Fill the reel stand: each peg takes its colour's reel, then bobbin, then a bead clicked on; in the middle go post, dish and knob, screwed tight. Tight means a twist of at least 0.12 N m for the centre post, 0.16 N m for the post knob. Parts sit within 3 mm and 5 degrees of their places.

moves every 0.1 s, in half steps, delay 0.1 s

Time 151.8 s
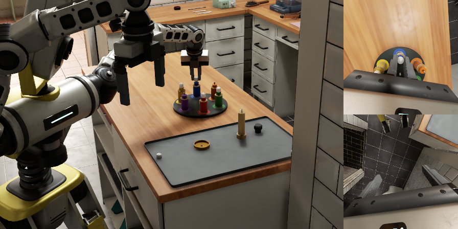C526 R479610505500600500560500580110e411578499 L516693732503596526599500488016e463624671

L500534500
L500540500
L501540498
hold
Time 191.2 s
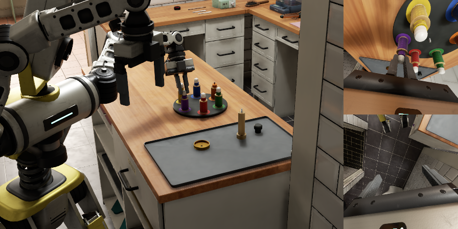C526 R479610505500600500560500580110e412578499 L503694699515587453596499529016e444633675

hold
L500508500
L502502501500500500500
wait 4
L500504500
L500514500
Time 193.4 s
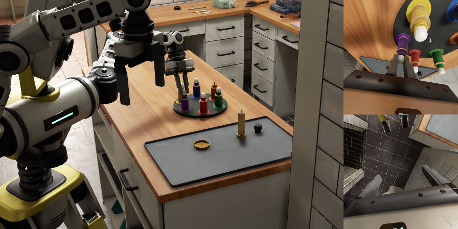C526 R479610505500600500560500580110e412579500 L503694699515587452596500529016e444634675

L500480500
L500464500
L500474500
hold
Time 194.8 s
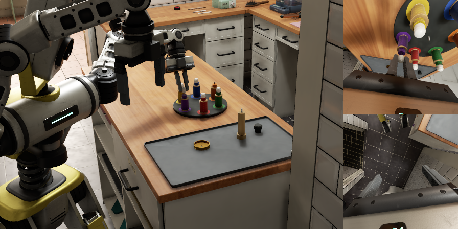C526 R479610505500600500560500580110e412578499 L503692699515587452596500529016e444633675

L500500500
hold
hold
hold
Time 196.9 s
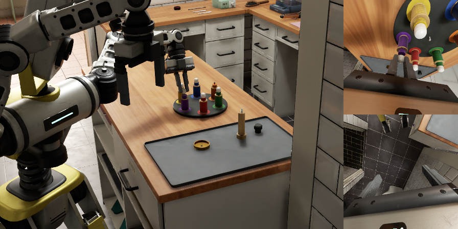C526 R479610505500600500560500580110e412578499 L503692699515586452596500529016e444634675

L499506502
hold
L499504502
L499504502
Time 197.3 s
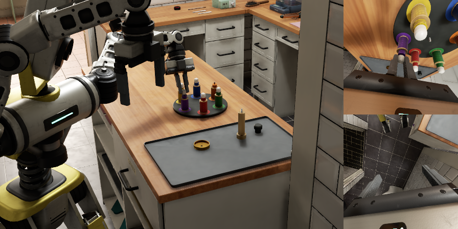C526 R479610505500600500560500580110e412578499 L503693699515586452596500529016e444634675

L499504502
L499504502
L499504502
L499504502
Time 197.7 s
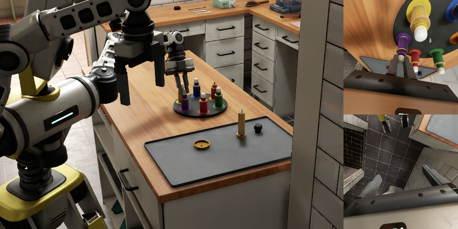C526 R479610505500600500560500580110e412578499 L503694699515586452596500529016e444634675

L499504502
L499506502
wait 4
L501508503
L500506500
L498506499
L497508501
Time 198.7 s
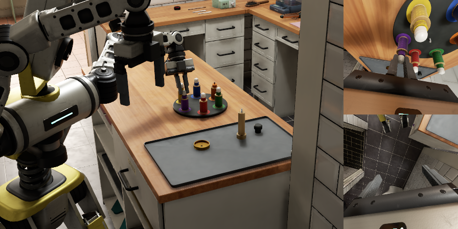C526 R479610505500600500560500580110e412578499 L503694699515586452596499529016e444635676

L497506503
hold
L499506504
hold
L500508506
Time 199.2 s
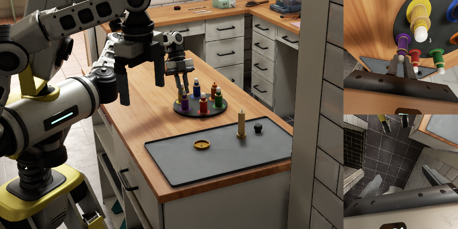C526 R479610505500600500560500580110e412578499 L503694699515586452596500529016e444635676

hold
L502506505
L503506503
L503508503
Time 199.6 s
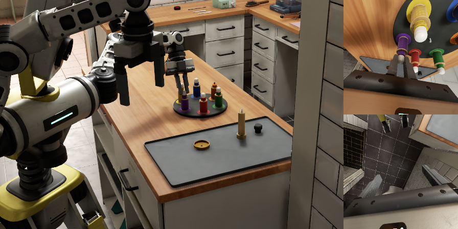C526 R479610505500600501560500580110e412578499 L503694699515586451596500529016e445635676

hold
L502506501
L503506499
L501508498
L499506497
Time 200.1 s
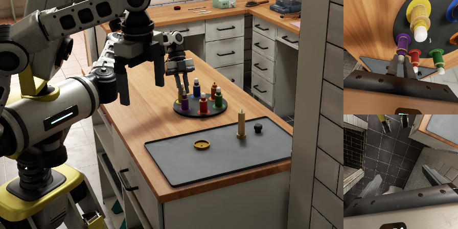C526 R479610505500600500560500580110e412578500 L503694699515586452596500529016e444635676

hold
L497506497
L496508499
L496506499
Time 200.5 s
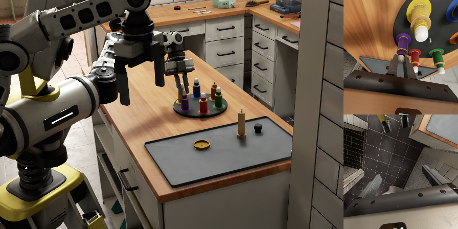C526 R479610505500600500560500580110e412578500 L503694699515587452596499529016e443635676

L494506500
L493506502
L494506504
L492508504
L492508505
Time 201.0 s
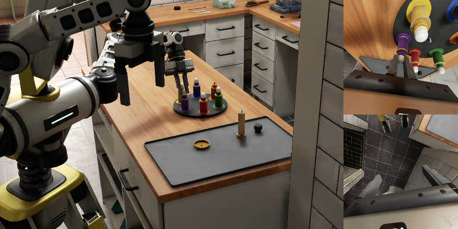C526 R479610505500600500560500580110e412578499 L503694699516586452596499529016e444635676

L493506508
L494506511
L494508511
L496508511
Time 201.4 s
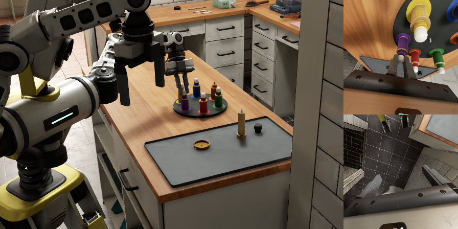C526 R479610505500600501560500580110e412578499 L503694699515586451596499529016e444635676

L496508509
L497506507
L499508504
L499508502
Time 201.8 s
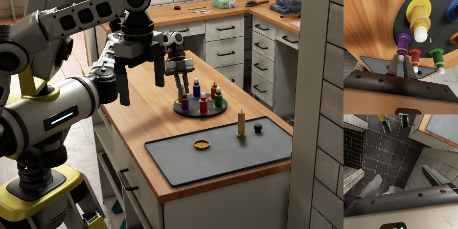C526 R479610505500600501560500580110e412578499 L503694699515586451596500529016e445635676

L500506500
L501506498
hold
L501506496
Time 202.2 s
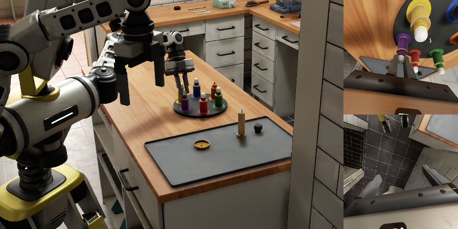C526 R479610505500600500560500580110e412578500 L503694699515587452596500529016e444635676

hold
L503506499
L505506498
hold
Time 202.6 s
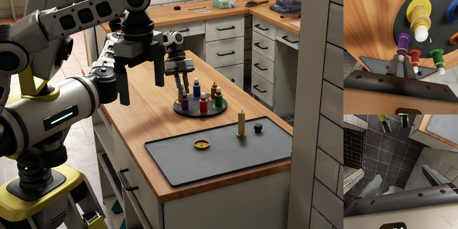C526 R479610505500600500560500580110e412578500 L503694699515587452596500529016e444635676

L506508496
L507506494500500500500
hold
L508506490
hold
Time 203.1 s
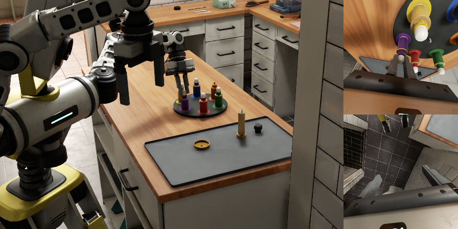C526 R479610505500600500560500580110e412578500 L503694699515587453595500530016e444635676

L508506486
L508506484
L506506483
L500500500500500500500
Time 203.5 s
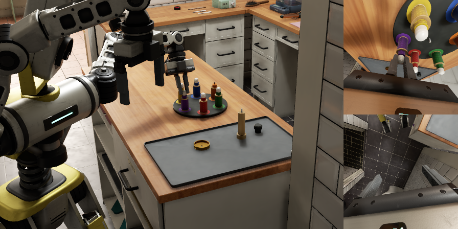C526 R479610505500600500560500580110e412578500 L503694699515587454595500530016e443634676

hold
hold
hold
L503500497
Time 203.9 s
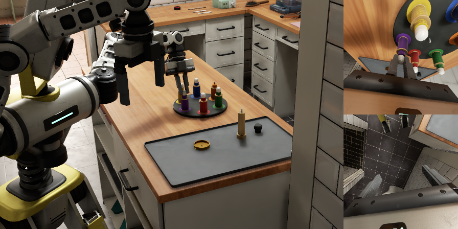C526 R479610505500600500560500580110e412578499 L503694699515587454595500530016e443634675

L503504499
L503516499
L501526498
L501534498
L501538498
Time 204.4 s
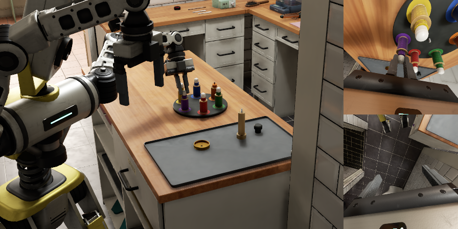C526 R479610505500600501560500580110e412578499 L503694699516587453595499531016e443635676

L503538499
hold
hold
L503518499
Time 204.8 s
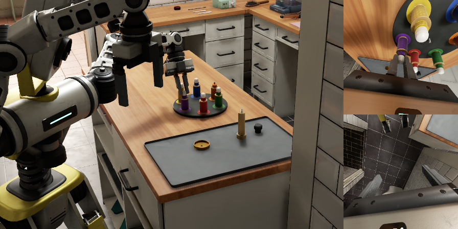C526 R479610504500600501560499580110e412578499 L503694699517587453595498531016e443636676

L503502499
L503498497
hold
hold
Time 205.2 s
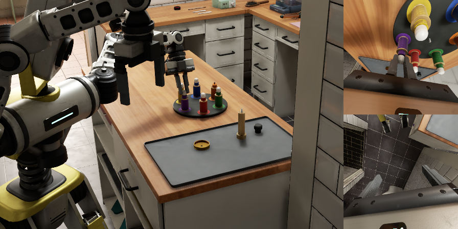C526 R479610505500600500560500580110e412579500 L503694699515587454595500530016e443635676

hold
L501480498
L501464498
L501472498
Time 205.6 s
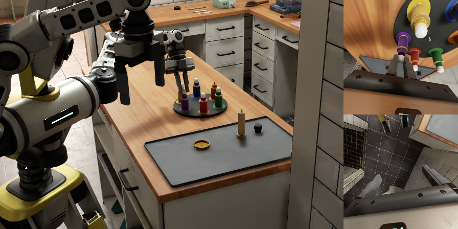C526 R479610505500600500560500580110e412578500 L503691698515587454595500530016e443634675

L500490500
hold
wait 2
L499502502
L499504504
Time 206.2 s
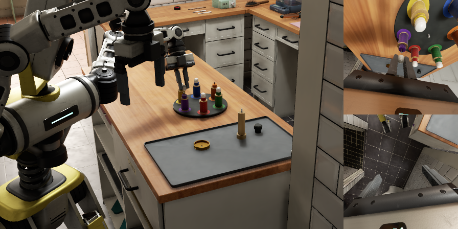C526 R479610505500600500560500580110e412578499 L503689698515587454595500530016e442632675

L499508504
L499510502
L500512500
L500512500
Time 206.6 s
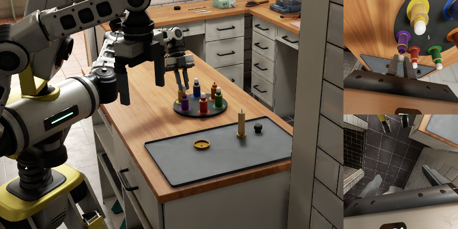C526 R479610505500600500560500580110e412578499 L503690699515587454595500530016e443634675

L500510500
L500510500
L500510500
hold
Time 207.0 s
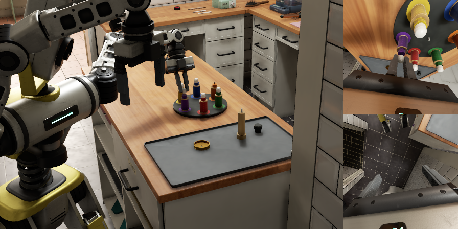C526 R479610505500600500560500580110e412578499 L503692699515587453595500530016e443635676

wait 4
L499498502
L499498504
hold
hold
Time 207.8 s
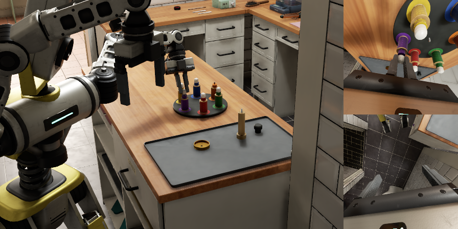C526 R479610505500600500560500580110e412578499 L503693699515587453595500530016e443635676

hold
L499502504
L499514504
L499530504e504504500
L499530504e509506504
L499536504
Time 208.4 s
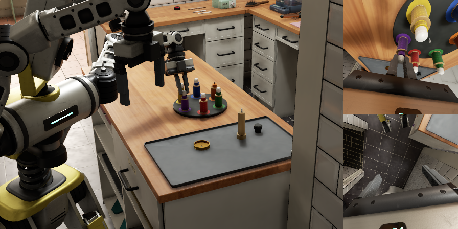C526 R479610505500600501560500580110e412578500 L503694699516587453595499530016e443635676

L499538504
hold
hold
L500518504
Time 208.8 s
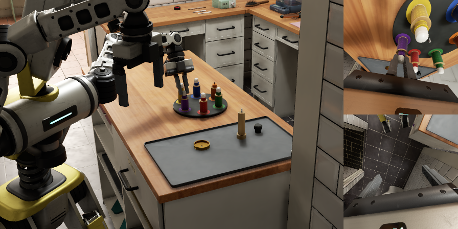C526 R479610504500600501560499580110e412578499 L503694699517586453595498531016e444636676

L500502504
L499498504
L499498502501500503500
hold
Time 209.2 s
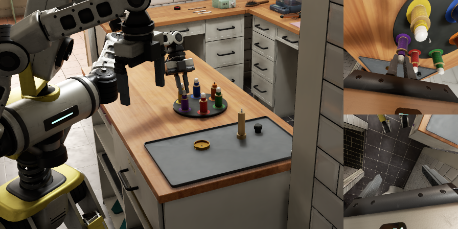C526 R479610505500600500560500580110e412578500 L503694699515587453595500530016e443635676

hold
L499502504500500500512
hold
L500500500502500501500
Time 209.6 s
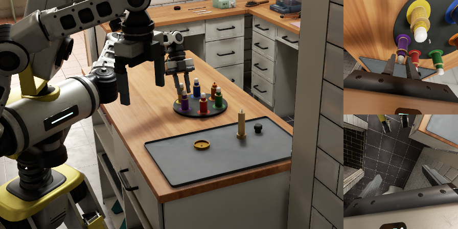C526 R479610505500600500560500580110e412578500 L503694699514587453595501530028e444635676

L501496496514500503500
L501492496527500508500
L501494498531500509500
L502500501531500509500
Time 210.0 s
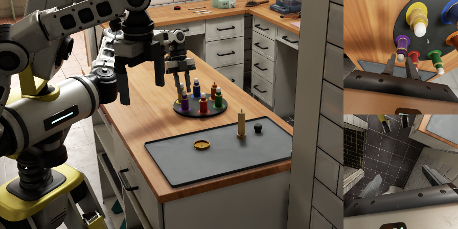C526 R479610505500600500560500580110e412578500 L503693699511593465595500530028e441630675

L502504501531500509500
L499502502531500509500
L499504504533500510500
L499506504529500509500
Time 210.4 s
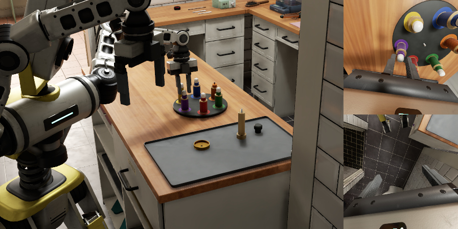C526 R479610505500600500560500580110e412578500 L503693699504599489595500530028e439622673

L499504502517500506500
L500502500506500502500
L500500500
hold
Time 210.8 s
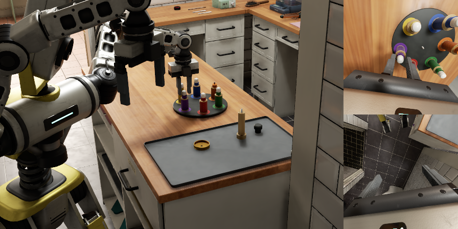C526 R479610505500600500560500580110e412578500 L503694700500600500595500530028e440618672

L500500500500500500472
hold
hold
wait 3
L500482500
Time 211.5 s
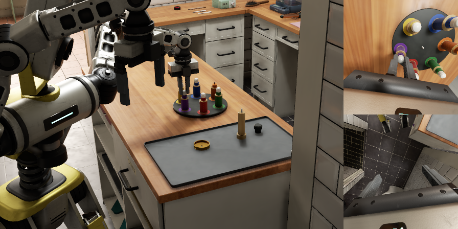C526 R479610505500600500560500580110e412578499 L503694700500600500595500530016e440618672

L500464500e498482493
L500472500
hold
hold
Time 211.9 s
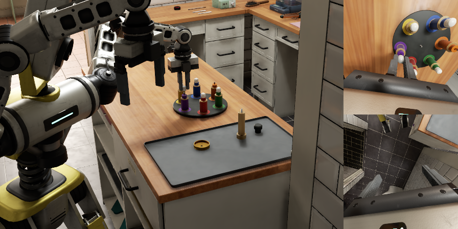C526 R479610505500600500560500580110e412579500 L503689699500600500595500530016e439615671

L499500502
L500500500
L500508500
L500514500
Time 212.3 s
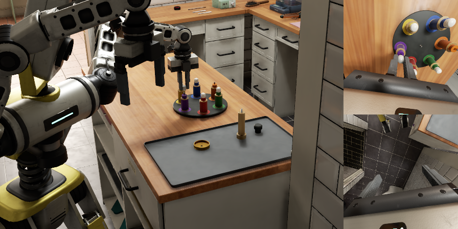C526 R479610505500600500560500580110e412579500 L503689700500600500595500530016e439615671

L500516500
L500512500
L500512500
L500514500
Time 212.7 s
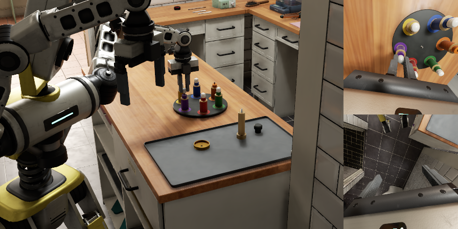C526 R479610505500600500560500580110e412579500 L503692700500600500595500530016e440617671

L500522500
L500530500
L500534500
L500538500
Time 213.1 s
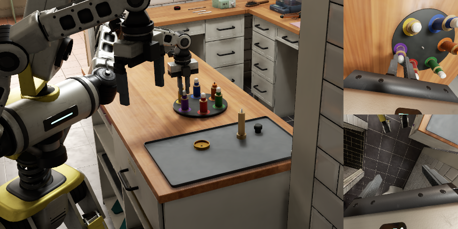C526 R479610505500600501560500580110e412578500 L503694700501600500595499530016e440618672

L502536501
hold
hold
hold
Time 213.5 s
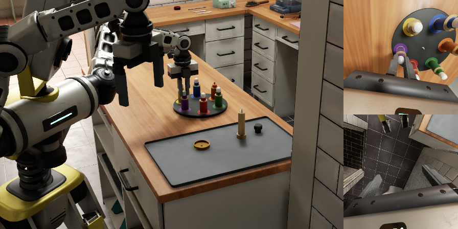C526 R479610504500600501560499580110e412578499 L503695700501600500595499530016e440618672

L502512501
L502496501
L502494501
L502492501
hold
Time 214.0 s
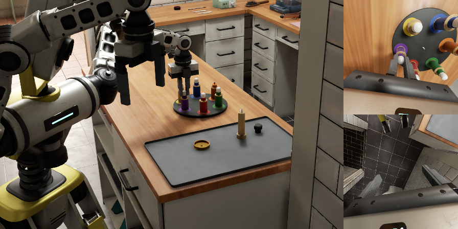C526 R479610505500600500560500580110e412579500 L503695700500600500595500530016e440618672

hold
L502496501500500500511
L502498501
L500502500
hold
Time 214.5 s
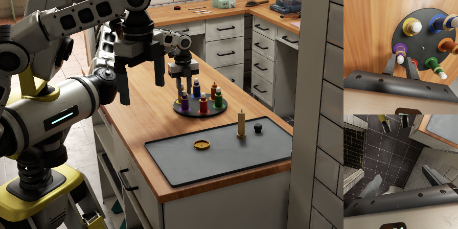C526 R479610505500600500560500580110e412579500 L503695700500600500595500530027e440618672

hold
hold
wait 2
L500468500
L503436497
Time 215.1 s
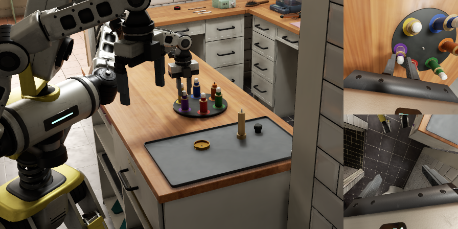C526 R479610505500600500560500580110e412579500 L503695700500600500595500530027e440617672

L522430476496498499500
L543442454493498497500
L560468437491498496500e534488496
L571492424489496496500e546498498
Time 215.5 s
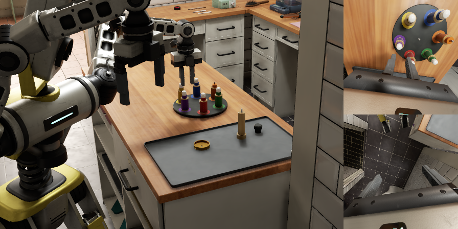C526 R479610505500600500560500580110e412579500 L508681695501600497595500531027e441614670

L575502419486496497500e551508500
L575502419487496495500
L575502421487496495500
L575502421487496495500
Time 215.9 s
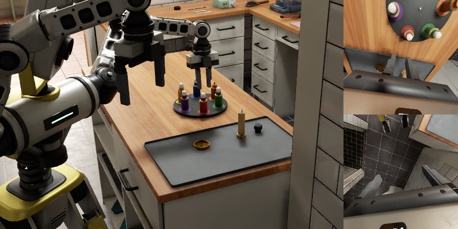C526 R479610505500600500560500580110e412578499 L524680677504599488594500534027e452615670

L576500422487496495500
L575500421489496496500
L575502421489496494500
L576502422488496493500
